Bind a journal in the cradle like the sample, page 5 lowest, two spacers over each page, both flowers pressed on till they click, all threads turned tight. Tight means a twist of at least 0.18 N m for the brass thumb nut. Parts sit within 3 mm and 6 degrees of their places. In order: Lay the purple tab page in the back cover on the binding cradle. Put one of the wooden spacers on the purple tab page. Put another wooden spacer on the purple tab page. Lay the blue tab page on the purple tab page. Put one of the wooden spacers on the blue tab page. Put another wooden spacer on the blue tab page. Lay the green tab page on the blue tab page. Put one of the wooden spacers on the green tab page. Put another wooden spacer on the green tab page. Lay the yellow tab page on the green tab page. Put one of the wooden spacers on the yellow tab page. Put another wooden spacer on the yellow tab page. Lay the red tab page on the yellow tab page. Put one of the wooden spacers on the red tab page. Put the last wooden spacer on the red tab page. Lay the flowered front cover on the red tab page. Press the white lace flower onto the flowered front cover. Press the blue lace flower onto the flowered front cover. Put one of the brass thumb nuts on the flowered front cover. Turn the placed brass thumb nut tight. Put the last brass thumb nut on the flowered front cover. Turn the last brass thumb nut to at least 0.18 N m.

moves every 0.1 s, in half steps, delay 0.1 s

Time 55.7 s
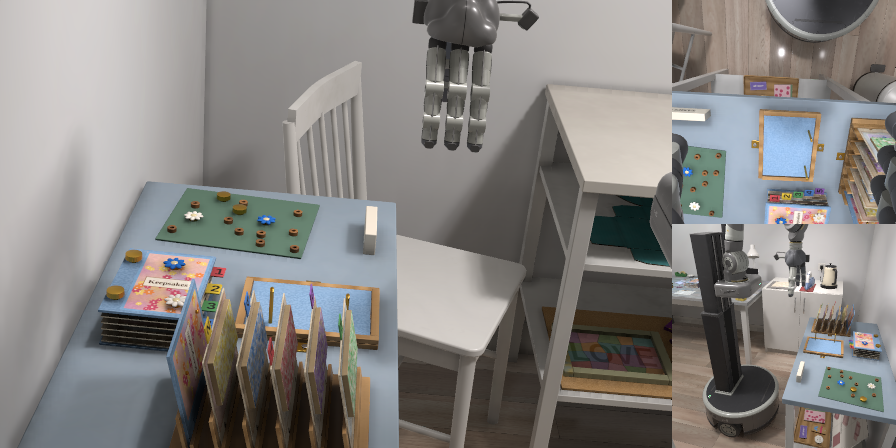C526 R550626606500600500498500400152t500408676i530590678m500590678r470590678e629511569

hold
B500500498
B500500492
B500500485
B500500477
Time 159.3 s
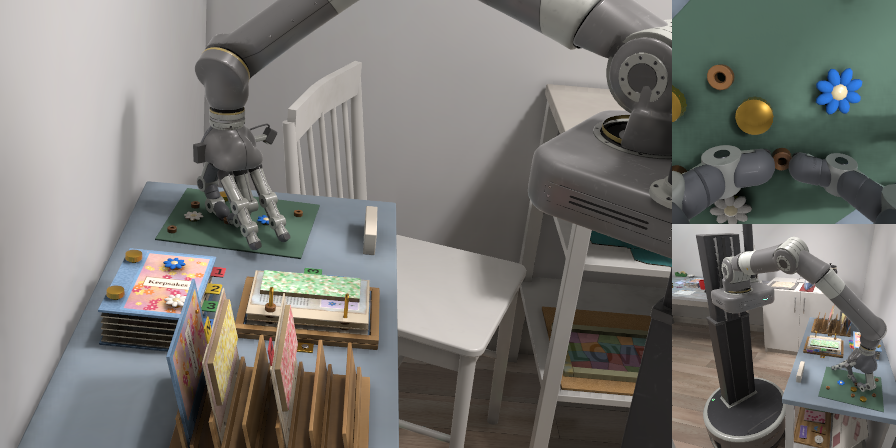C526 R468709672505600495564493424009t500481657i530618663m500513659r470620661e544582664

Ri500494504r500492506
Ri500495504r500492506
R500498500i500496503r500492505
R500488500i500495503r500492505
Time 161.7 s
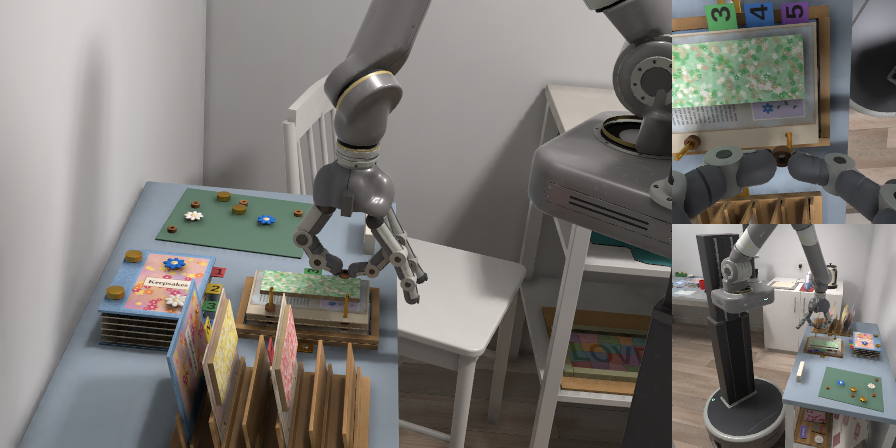C526 R519685590500600500599500486008t500482658i530604673m500513660r470600673e560534627

R503498495
hold
hold
R498516500
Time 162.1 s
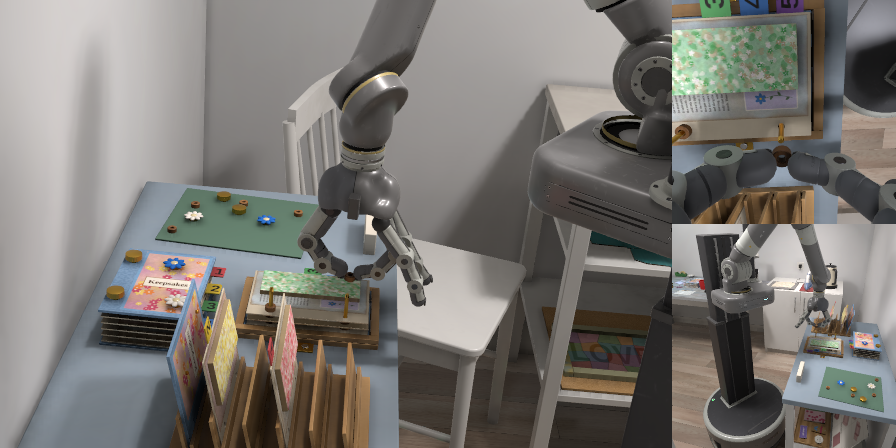C526 R520685588500600500599500487008t500482658i530604673m500513660r470600673e560533626

R498530498
R497532497
R498526500
R502528502
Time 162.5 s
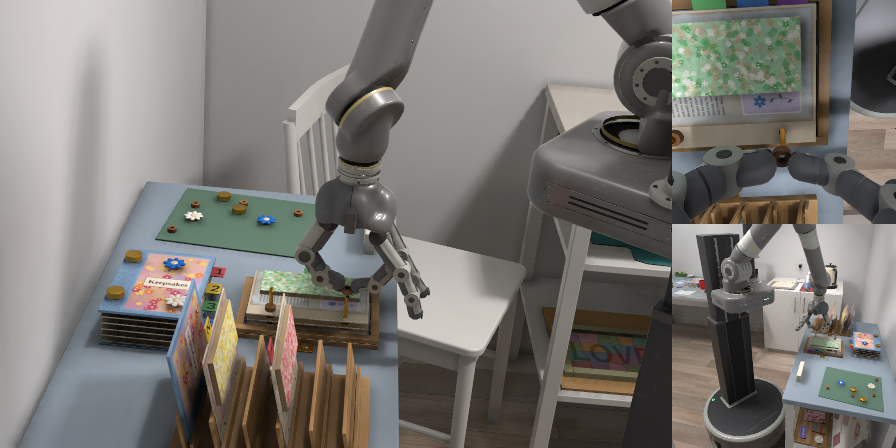C526 R520691588500600500599500487008t500482658i530604673m500513660r470600673e555537624

R502532500
R500536500
R500536498t500502499i500506496m500496498
R500522500t500501500i500502499m500498499
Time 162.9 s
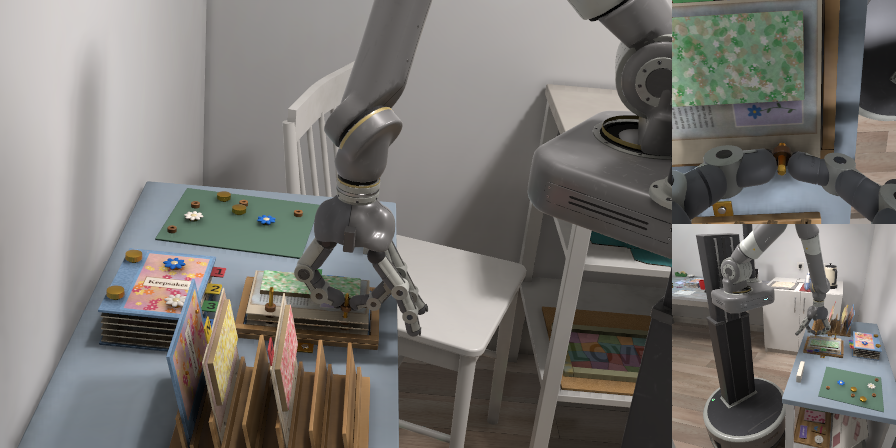C526 R520699588500600500599500487008t500482658i530604673m500513660r470600673e550542622

Rt500499500i500501500m500501500
Rt500498500m500502500
Rt500496500i500499500m500504500
Rt500494500i500507495m500508500r500509495
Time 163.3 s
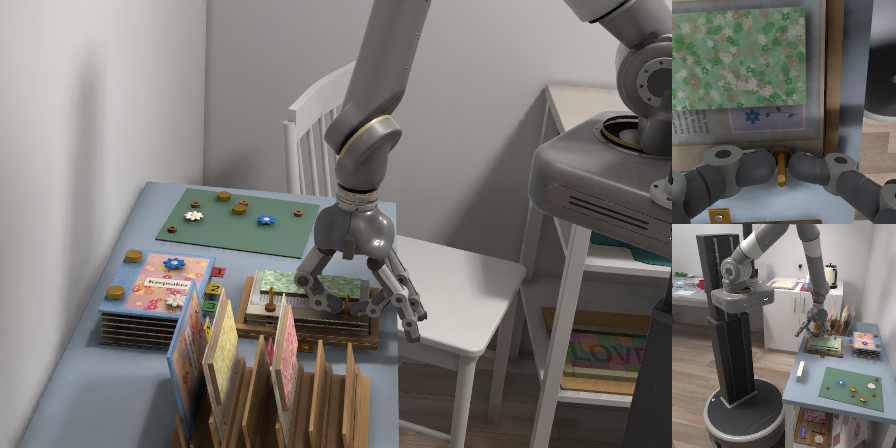C526 R520700588500600500599500487011t500481658i530604673m500515660r470600673e550543621

Ri500514490r500514491
Rt500497500i500515490r500516490
Ri500513490r500513491
Ri500508493r500509494
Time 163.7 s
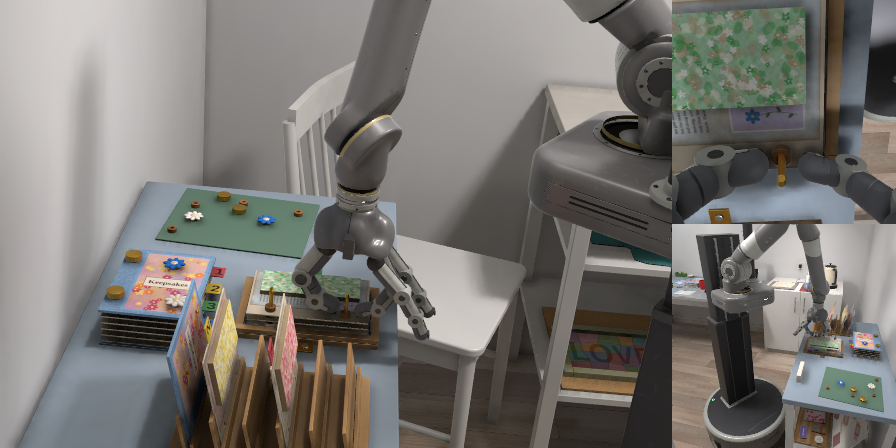C526 R520700588500600500599500487022t500476658i530619662m500521660r470616664e550542621

Ri500505496r500508494
Ri500505496r500506495
hold
hold
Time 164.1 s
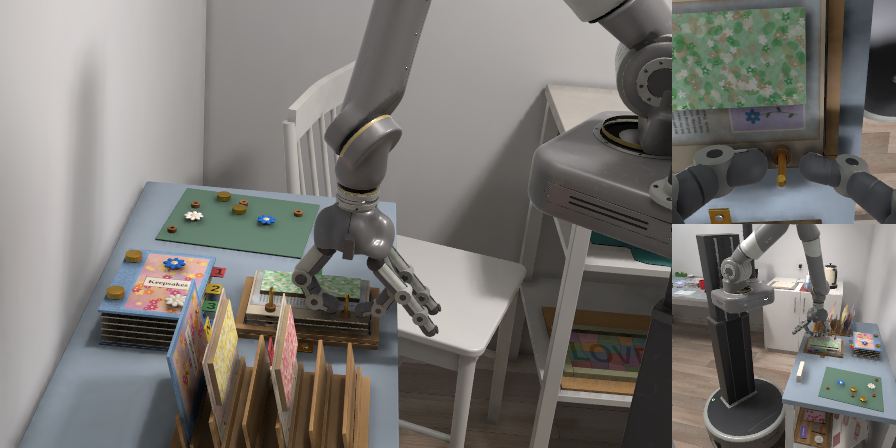C526 R520700588500600500599500487022t500476658i530623658m500521660r470624658e550542621

R500478500
R498454498500500498500i500502498
R492438490500496490500
R482434480500494484500
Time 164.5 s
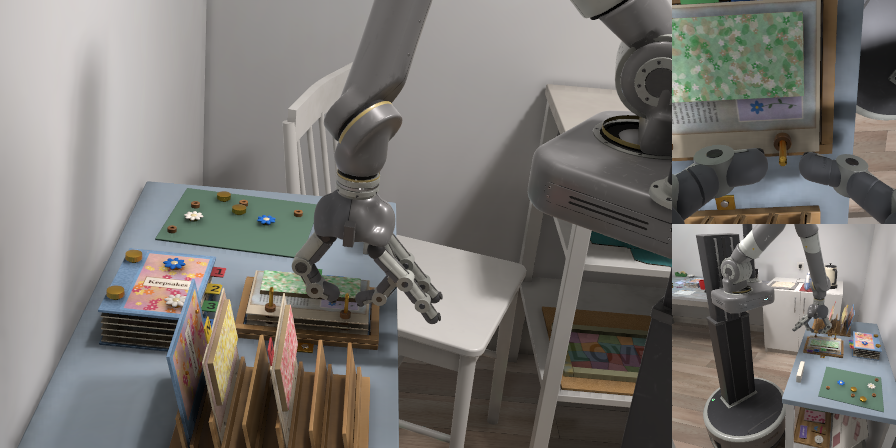C526 R519691587503600500599497488022t500476658i530623659m500521660r470624657e554539625

R479450475498494481500
R482472478498494481500
R491488486499496487500i500503497
hold
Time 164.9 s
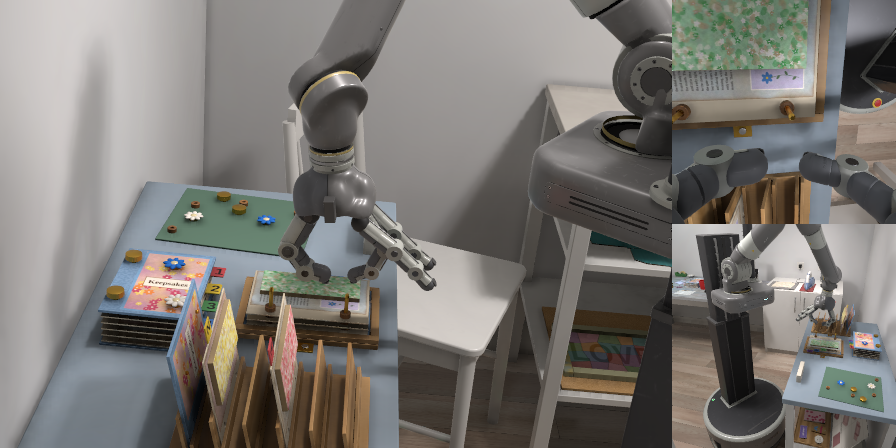C526 R516683583514599500599486492022t500476658i530623659m500521660r470624657e553540629

hold
hold
hold
Rt500493508m500508507
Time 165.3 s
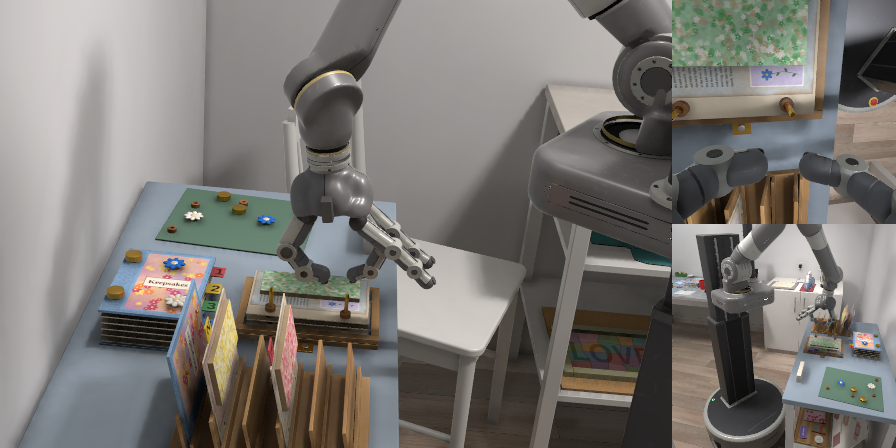C526 R516683582515599500599485492022t500476658i530622659m500521660r470624657e552541629

Rt500474518m500529518
Rt500448520m500547519
Rt500445512m500554511
Rt500454501m500538502
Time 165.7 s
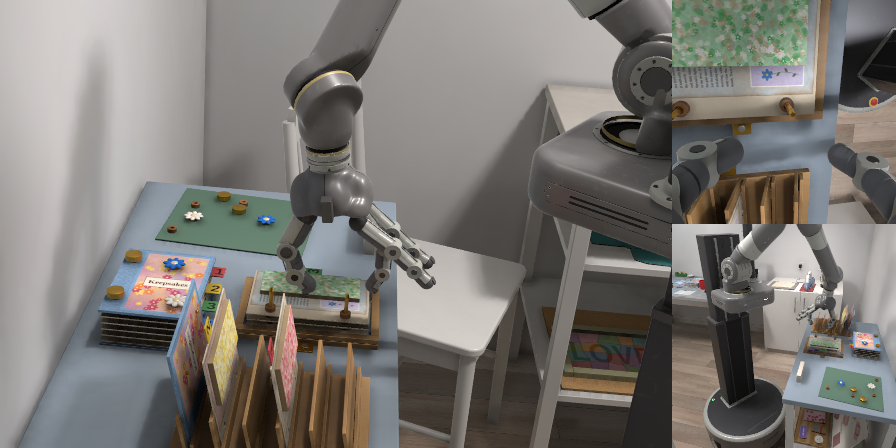C526 R516684582515599500599485492108t500434680i530622659m500565681r470624657e552541629

Rm500525497
Rt500487496
Rt500495498
R500496500t500502499i500502498m500497499
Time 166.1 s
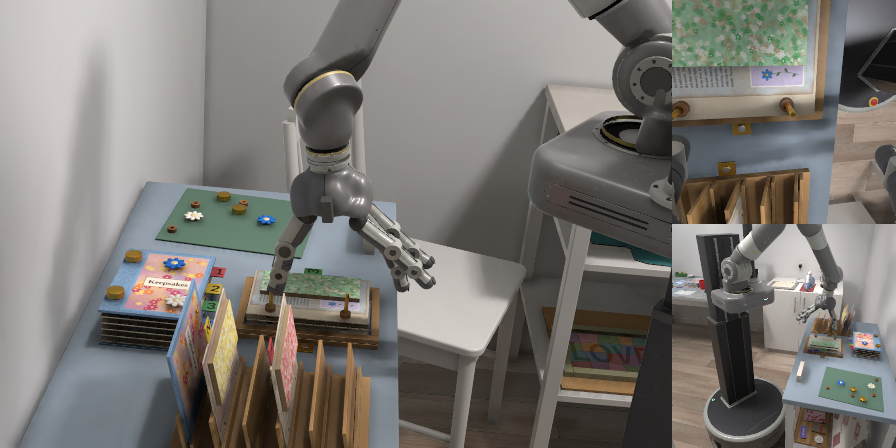C526 R516684582515599500599485492152t500409676i530622659m500590678r470624657e552541629

R500480500t500511500m500489500
R498460500t500513500m500489500
R495446495t500511500m500489500
R488444487t500508500m500489500
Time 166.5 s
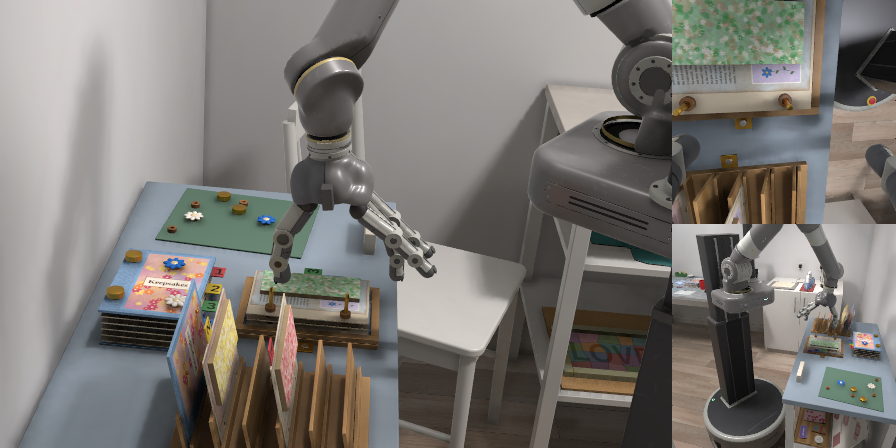C526 R515676582515599499599485492133t500421676i530621660m500577679r470624657e556537630

R479454473500500498500t500506500m500489500
R471466463501498496500t500506500m500489500
R465478455499498494500t500506499m500489499
R464488451t500507499m500489499
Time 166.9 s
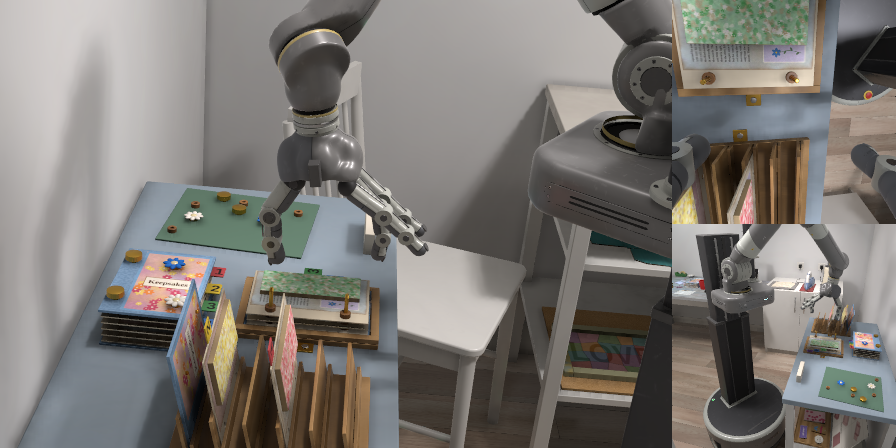C526 R509667574517598500598483493113t500428676i530621660m500564678r470624657e555538626

R462492451499498496500t500508500m500489500
R462494451t500508500m500487500
R462494451500500498500t500509500m500487500
R462494451500500498500t500509500m500488500
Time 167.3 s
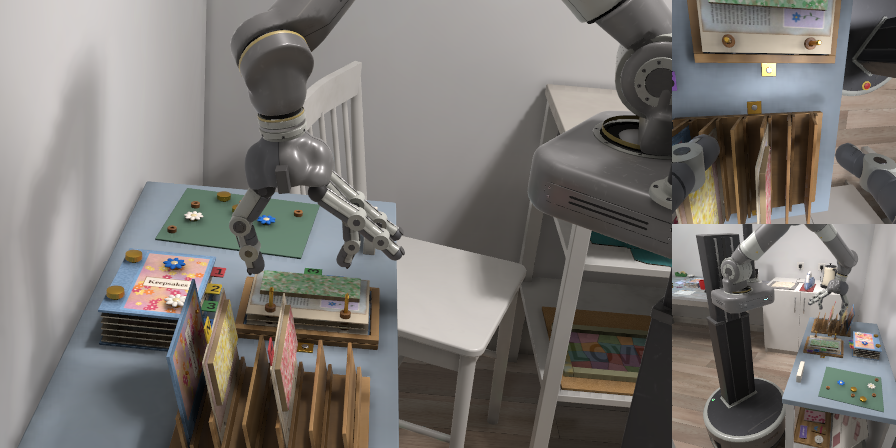C526 R501666563520598500598480494090t500436676i530621660m500549678r470624657e548544620

R461494453498498498500t500509500m500488500
R461494453499498496500t500509500m500488500
R461492453t500509500m500488500
R462492451498498498500t500509500m500488500
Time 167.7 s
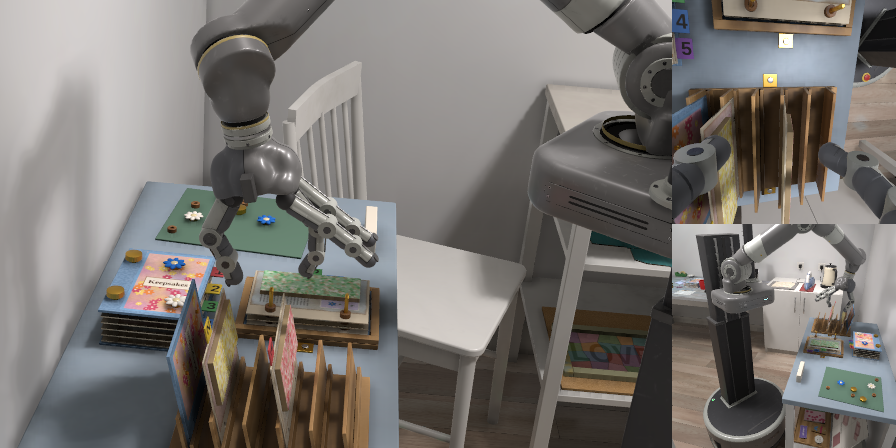C526 R492664552523597500597477495066t500446676i530621660m500536678r470624657e541552612

R462492451498498498500t500511500m500488500
R461494453499500496500t500512500m500489500
R462494451t500512500m500495500
R464494451500498498500t500512500m500496500
